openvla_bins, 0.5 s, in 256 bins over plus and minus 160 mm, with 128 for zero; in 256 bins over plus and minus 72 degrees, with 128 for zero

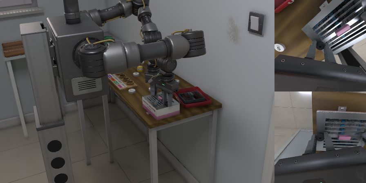R 147 55 1574, 5 90 43, -65 -30 70, 24. L 89 3 1689, 5 90 43, -44 41 -80, 24. Base. Camera 1592, -5 -90 -43

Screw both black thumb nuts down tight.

128 128 128 128 128 128 81 128 129 128 128 128 128 80 128 128 128
